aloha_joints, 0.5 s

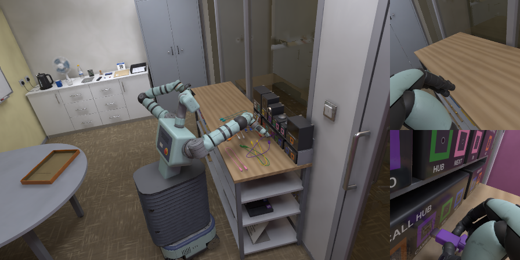R joints 123 31 -113 65 -142 114 -47, 714 -169 31, 54 -17 -82, -19 -98 8, 4, tips 16 28 91, 15 51 93, 5 37 53. L joints 93 139 -44 134 -110 86 -101, 428 403 253, 46 -25 -85, -48 -88 0, 81, tips 13 10 103, 18 -89 104, 3 -90 105. Torso joints 97. Base. Camera -328 -1341 1013, 33 81 -49, 88 -45 -13
[1.626, 2.418, -0.760, 2.337, -1.924, 1.509, -1.757, 1.00, 0.013, 0.010, 0.103, 0.018, -0.089, 0.104, 0.003, -0.090, 0.105, 2.140, 0.534, -1.980, 1.142, -2.471, 1.992, -0.825, 0.05, 0.016, 0.028, 0.091, 0.015, 0.051, 0.093, 0.005, 0.037, 0.053, 0.097, 0.000, 0.000, 0.000]

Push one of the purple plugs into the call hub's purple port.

[1.624, 2.416, -0.758, 2.337, -1.925, 1.511, -1.756, 1.00, 0.013, 0.010, 0.103, 0.018, -0.089, 0.104, 0.003, -0.090, 0.105, 2.125, 0.483, -2.008, 1.035, -2.467, 1.995, -0.877, 0.00, 0.020, 0.058, 0.064, 0.024, 0.019, 0.062, 0.005, 0.038, 0.053, 0.097, 0.000, 0.000, 0.000]
